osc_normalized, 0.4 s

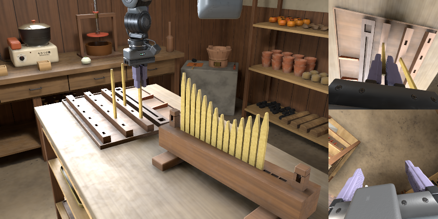R 397 -431 1193, 0 0 -100, 0 -100 0, 94. L 288 476 1044, 0 1 -100, 81 59 1, 13. Base. Camera 114 1488 1376, 8 -92 -39, -100 -9 -1

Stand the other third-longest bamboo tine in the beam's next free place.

[0.000, 0.000, 0.000, 0.000, 0.000, 0.000, -1.00, 0.002, 0.000, 0.005, 0.000, 0.000, 0.000, 1.00, 0.000, 0.000, 0.000]
